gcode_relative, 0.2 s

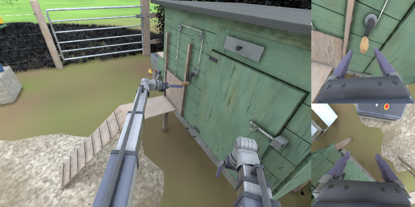R 509 -140 782, 0 0 -100, -4 100 0, 80. L 947 241 955, 68 -68 -27, -56 -72 41, 68. Camera 42 33 1496, 74 30 -60, 38 -93 0

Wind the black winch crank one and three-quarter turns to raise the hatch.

T2 G91 G1 X22.3 Y-20.7 Z0.0 A-0.4 B0.5 C0.1 S54.0
